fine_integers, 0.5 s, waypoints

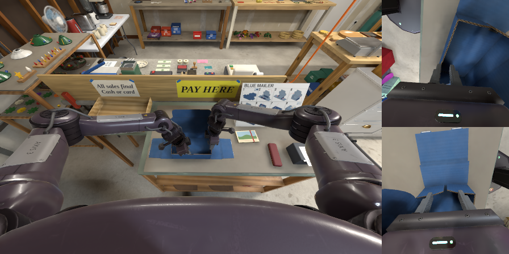R 486 -121 92, 1 0 -100, -100 0 -1, 64. L 423 15 115, 3 -34 -94, 98 21 -4, 20. Base. Head 0 55. Camera 125 0 773, 57 0 -82, 0 -100 0
48633,-12080,9184,-22125,22129,-118,6366,42325,1467,11470,18061,22426,-3661,2048,0,0,0,-3,9614

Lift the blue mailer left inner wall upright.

48611,-12160,8323,-22186,22185,-36,6423,45428,12859,11396,12434,28176,-1793,0,-3,-1,0,-1,9614
